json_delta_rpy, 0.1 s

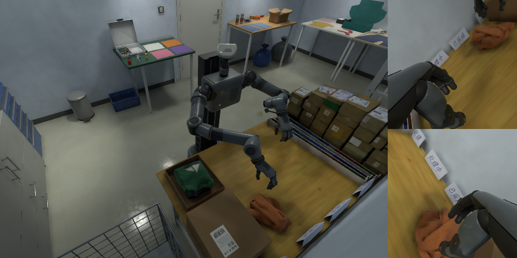R 743 -238 187, 7 -8 -99, 91 42 3, 47, tips 17 15 123, 26 79 125, 6 79 124, -15 78 121. L 571 67 214, 0 0 -100, -98 21 0, 47, tips 17 -15 123, 26 -78 125, 6 -79 124, -15 -79 121. Base. Camera 1048 -859 1103, -63 38 -68, 52 85 0

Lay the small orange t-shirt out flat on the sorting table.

{"right": {"position": {"x": 3.6, "y": -10.1, "z": -6.0}, "rotation": {"roll": -0.4, "pitch": -0.3, "yaw": -2.6}}}
